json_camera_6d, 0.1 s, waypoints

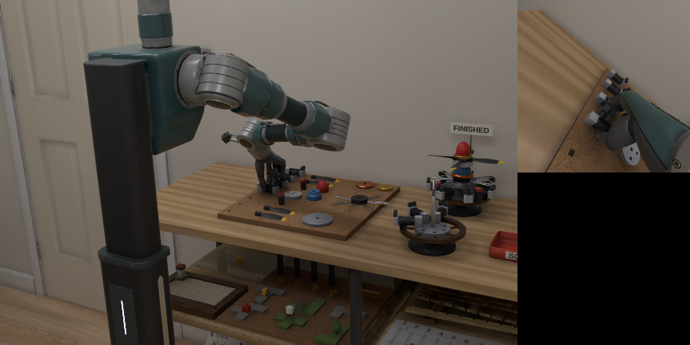R 27 43 2039, 3 95 31, 50 -29 82, 20, tips 15 30 124, 23 65 125, 6 65 126, -10 40 63, -21 39 57. Base. Camera 695, -5 -95 -30
{"arm": {"position": [0.027, 0.043, 2.039], "rotation": [-0.863, -0.131, 0.487, 0.504, -0.286, 0.815], "gripper": 0.020, "thumb": [0.015, 0.030, 0.124], "index": [0.023, 0.065, 0.125], "middle": [0.006, 0.065, 0.126], "ring": [-0.010, 0.040, 0.063], "little": [-0.021, 0.039, 0.057]}, "base": [0.000, 0.000, 0.000]}

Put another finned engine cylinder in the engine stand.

{"arm": {"position": [0.041, 0.011, 2.018], "rotation": [-0.863, -0.132, 0.487, 0.504, -0.288, 0.815], "gripper": 0.005, "thumb": [0.017, 0.052, 0.117], "index": [0.022, 0.055, 0.122], "middle": [0.006, 0.053, 0.121], "ring": [-0.010, 0.040, 0.060], "little": [-0.021, 0.040, 0.054]}, "base": [0.000, -0.001, 0.000]}
